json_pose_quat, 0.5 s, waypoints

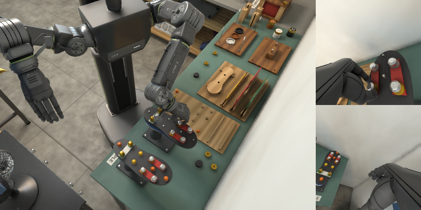R 434 -370 476, 0 0 -100, 100 0 0, 81, tips 13 -10 103, 18 89 104, 3 90 105, -11 90 102, -24 88 86. L 555 12 199, 0 0 -100, -57 -82 0, 7, tips 13 -25 105, 13 -53 106, 5 -37 62, -8 -34 55, -18 -33 50. Base. Camera 891 -315 1015, -47 30 -83, 52 85 2
{"right": {"position": [0.434, -0.370, 0.476], "rotation": [0.002, -0.707, -0.707, 0.000], "gripper": 0.081, "thumb": [0.013, -0.010, 0.103], "index": [0.018, 0.089, 0.104], "middle": [0.003, 0.090, 0.105], "ring": [-0.011, 0.090, 0.102], "little": [-0.024, 0.088, 0.086]}, "left": {"position": [0.555, 0.012, 0.199], "rotation": [0.001, 0.955, -0.297, -0.002], "gripper": 0.007, "thumb": [0.013, -0.025, 0.105], "index": [0.013, -0.053, 0.106], "middle": [0.005, -0.037, 0.062], "ring": [-0.008, -0.034, 0.055], "little": [-0.018, -0.033, 0.050]}, "base": [0.000, 0.000, 0.000]}

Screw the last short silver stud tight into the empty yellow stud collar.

{"right": {"position": [0.433, -0.368, 0.476]}, "left": {"position": [0.554, 0.012, 0.199], "rotation": [0.002, 0.677, -0.736, -0.002], "gripper": 0.000, "thumb": [0.014, -0.040, 0.100], "index": [0.015, -0.037, 0.100], "middle": [0.005, -0.037, 0.058], "ring": [-0.008, -0.034, 0.052], "little": [-0.017, -0.033, 0.047]}}
